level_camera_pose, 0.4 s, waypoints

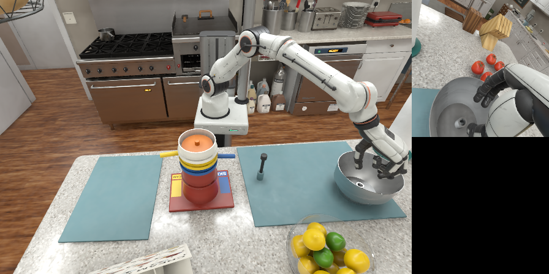R 556 598 528, 1 100 -1, 86 -1 -50, 46, tips 21 33 176, 34 100 178, 9 100 178, -14 57 94, -30 56 84. Base. Camera 1653, -2 64 77, 100 3 0
R639649382501600499586499450046t500500500i500500500m500500500r500500500l500500500 B500500500

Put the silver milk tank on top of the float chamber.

R639671382501600499586499450046l500500499
